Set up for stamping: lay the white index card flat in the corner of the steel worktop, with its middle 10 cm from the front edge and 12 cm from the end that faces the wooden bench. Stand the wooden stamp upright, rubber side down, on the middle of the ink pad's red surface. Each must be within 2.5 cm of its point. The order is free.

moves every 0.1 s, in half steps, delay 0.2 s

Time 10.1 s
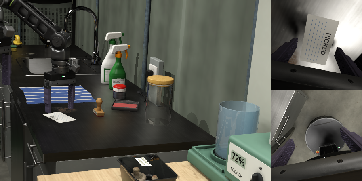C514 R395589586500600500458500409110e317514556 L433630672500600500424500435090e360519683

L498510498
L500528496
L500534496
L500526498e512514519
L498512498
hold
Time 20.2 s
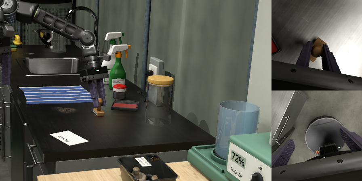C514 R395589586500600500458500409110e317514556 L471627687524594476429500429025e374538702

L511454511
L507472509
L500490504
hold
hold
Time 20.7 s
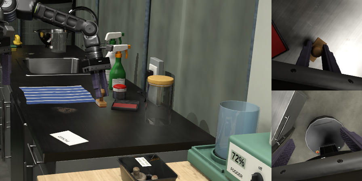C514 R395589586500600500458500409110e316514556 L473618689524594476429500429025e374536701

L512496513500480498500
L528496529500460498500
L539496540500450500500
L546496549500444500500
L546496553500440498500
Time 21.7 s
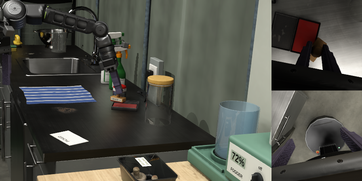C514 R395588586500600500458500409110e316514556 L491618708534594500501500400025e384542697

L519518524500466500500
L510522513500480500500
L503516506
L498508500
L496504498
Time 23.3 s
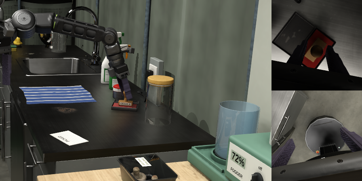C514 R395589586500600500458500409110e316514556 L498624716532594512535500406046e393550694

L468442488
L454436483
L441442477
L433456476
L435468477
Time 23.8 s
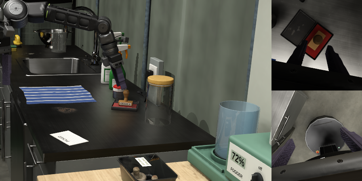C514 R395589586500600500458500409110e316514556 L490611713532594512535500406046e386541693

L447474480
L470486487
L489494495
hold
hold
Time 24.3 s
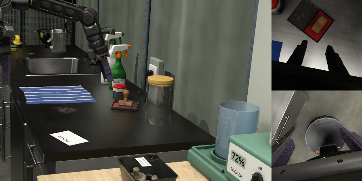C514 R395589586500600500458500409110e317514556 L478605708532594512535500406046e372528690

hold
hold
hold
hold
hold
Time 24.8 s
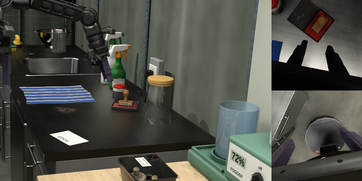C514 R395588586500600500458500409110e316514556 L478605708532594512535500406046e372528690

hold
hold
hold
hold
hold
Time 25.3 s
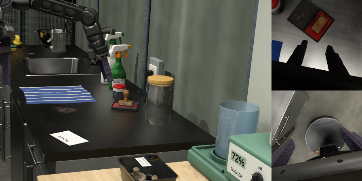C514 R395588586500600500458500409110e316514556 L478605708532594512535500406046e373528690

done
